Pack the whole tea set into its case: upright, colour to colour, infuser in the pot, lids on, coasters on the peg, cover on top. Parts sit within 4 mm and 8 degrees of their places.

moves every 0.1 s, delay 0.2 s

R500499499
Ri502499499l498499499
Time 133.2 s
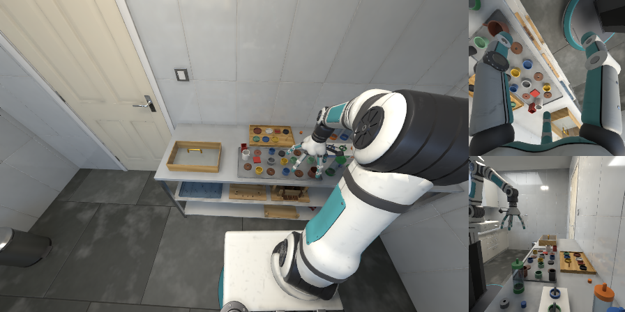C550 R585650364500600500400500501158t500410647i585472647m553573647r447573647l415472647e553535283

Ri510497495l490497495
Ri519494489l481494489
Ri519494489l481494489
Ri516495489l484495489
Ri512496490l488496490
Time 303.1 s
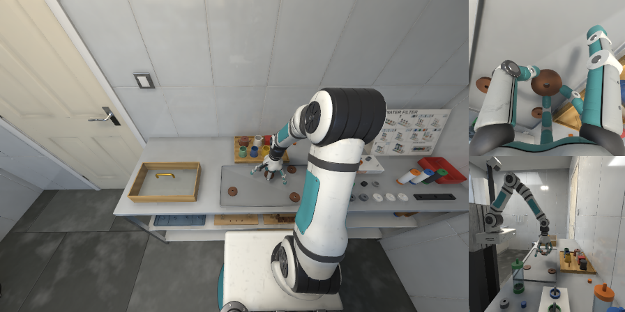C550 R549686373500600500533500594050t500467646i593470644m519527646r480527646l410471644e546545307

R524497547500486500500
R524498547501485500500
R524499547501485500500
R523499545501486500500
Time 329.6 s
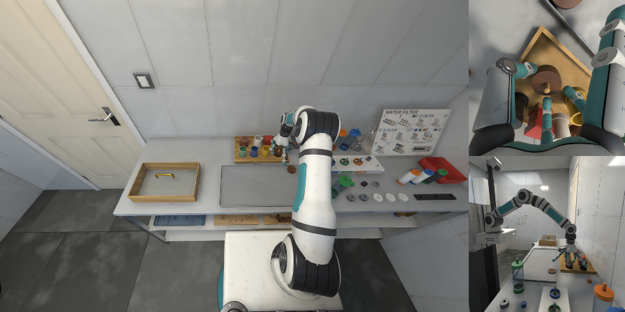C550 R573693419500600500404500526064t500460646i611464631m524532646r477533646l387463629e557576334

R517485469500487500500
R519494464500484500500
R520501462499483500500
R520506462499483500500
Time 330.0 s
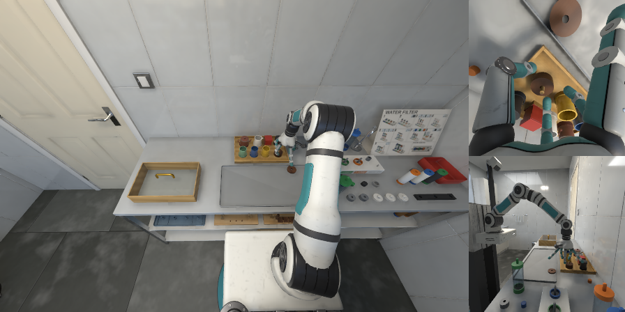C550 R578686409500600500401500512065t500459646i612464630m524533646r476533646l387463629e559566328

R520511464500484500500
R518515467500485500500
R513516475500488500500
R508514485500493500500
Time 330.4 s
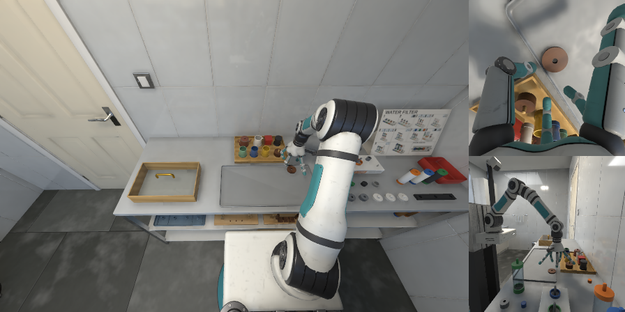C550 R586690393500600500401500487065t500459646i612464630m524533646r476533646l387463629e562559321

R504511493
R501506497
R500502499
R500500499
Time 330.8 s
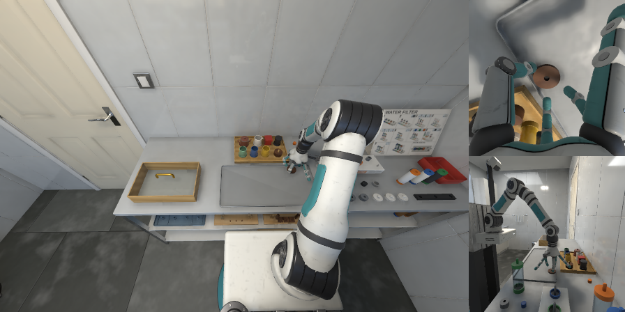C550 R589696388500600500403500478065t500459646i612464630m524533646r476533646l387463629e565560321

hold
hold
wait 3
R500505500
R500510500
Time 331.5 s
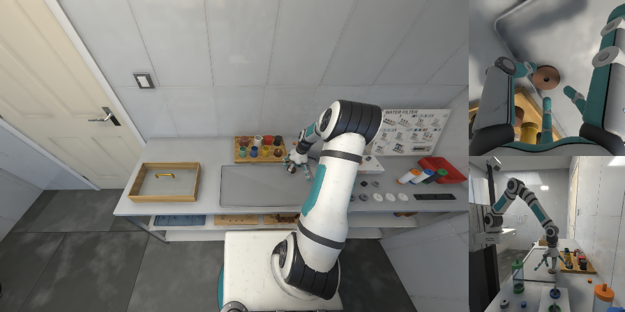C550 R589696388500600500402500478065t500459646i612464630m524533646r476533646l387463629e565560321

R500511500
R500508499
R500505499
R500503499
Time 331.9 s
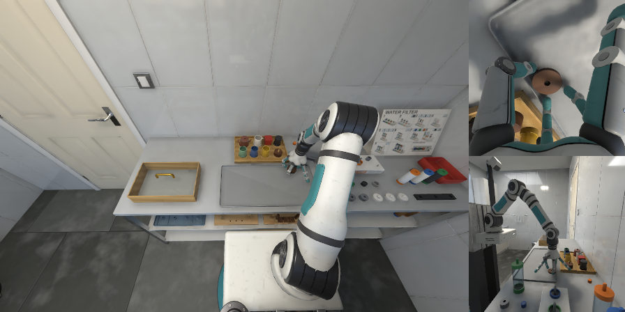C550 R589700388500600500402500478065t500459646i612464630m524533646r476533646l387463629e566562323

R500501499
Rt500501500i501500499m499499500
Rt500505500m497496500r502497500
Rt500508500m495494500r504494500
Rt500505500m498497500r502497500
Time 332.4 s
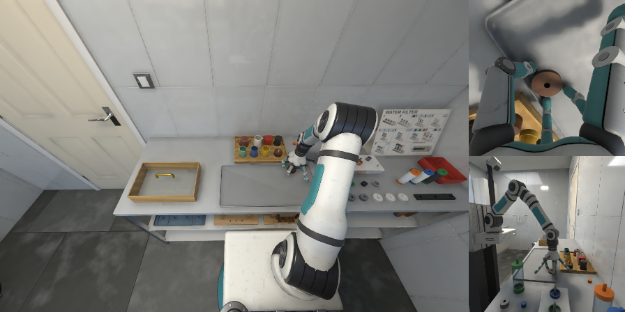C550 R589701388500600500402500478065t500459646i612464630m524533646r476533646l387463629e566563324

R500500499500499500500t500503499i501499499m498498500r502497500l501500501
Rt500506498i498500501m496495499r503495499l503501503
R500500499500500500500t500508497i495501504m495494498r504494498l507502506
Ri493502506m496494498l507503506
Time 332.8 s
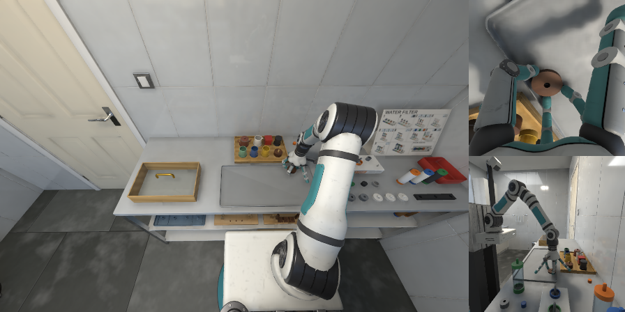C550 R589701388500600500403500477054t500466646i611464631m521529646r479529646l388463630e566563324

Rt500507498i494502505r504495498l507502506
Ri494502505l506502505
R500498499i494502504l506502505
R500489499i495502503
